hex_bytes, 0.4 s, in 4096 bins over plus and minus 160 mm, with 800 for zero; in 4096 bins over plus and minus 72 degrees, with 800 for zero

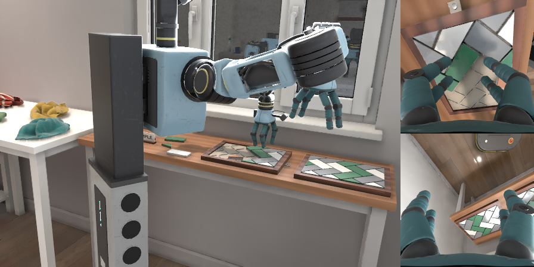R 324 232 967, 0 100 0, -53 0 85, 112, tips 19 -66 131, 19 66 131, -19 66 131, -19 -66 131. L 264 425 1357, 3 100 1, -64 3 -77, 50, tips 19 33 131, 19 -33 131, -19 -33 131, -19 33 131. Base. Camera 506, 1 28 96, 100 -3 0

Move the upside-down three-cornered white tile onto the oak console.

8008008008008008000008008008008008008008008008008008008008028108057E77EC7B18D1800800800800800800800800800800800800800800800
